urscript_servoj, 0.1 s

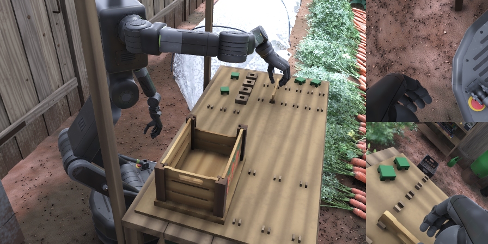R joints 93 45 -106 89 53 -72 90, 581 -304 940, 0 0 -100, 81 -58 0, 16, tips 15 31 124, 21 63 125, 4 63 125, -12 63 122, -28 65 109. L joints 23 20 -98 34 66 -24 29, 171 250 411, -65 5 -76, -76 8 65, 42, tips 15 -18 125, 21 -75 125, 4 -75 125, -12 -76 122, -27 -78 109. Torso joints 325. Base. Camera -329 -1367 1672, 33 75 -57, 91 -41 -1
servoj([1.6263, 0.7917, -1.8425, 1.5578, 0.9291, -1.2599, 1.5740]) # right
rq_move(212) # right
set_thumb([0.015, 0.031, 0.124]) # right
set_index([0.021, 0.063, 0.125]) # right
set_middle([0.004, 0.063, 0.125]) # right
set_ring([-0.012, 0.063, 0.122]) # right
set_little([-0.028, 0.065, 0.109]) # right
servoj([0.3938, 0.3448, -1.7018, 0.5870, 1.1490, -0.4268, 0.4994]) # left
rq_move(144) # left
set_thumb([0.015, -0.018, 0.125]) # left
set_index([0.021, -0.075, 0.125]) # left
set_middle([0.004, -0.075, 0.125]) # left
set_ring([-0.012, -0.076, 0.122]) # left
set_little([-0.027, -0.078, 0.109]) # left
set_torso([0.325])
set_base([0.000, 0.000, 0.0000])

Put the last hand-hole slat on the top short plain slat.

servoj([1.6158, 0.7891, -1.8435, 1.5505, 0.9219, -1.2516, 1.5772]) # right
rq_move(211) # right
set_little([-0.028, 0.066, 0.109]) # right
rq_move(145) # left
set_thumb([0.015, -0.018, 0.124]) # left
set_little([-0.027, -0.077, 0.109]) # left
set_base([0.000, 0.000, -0.0002])
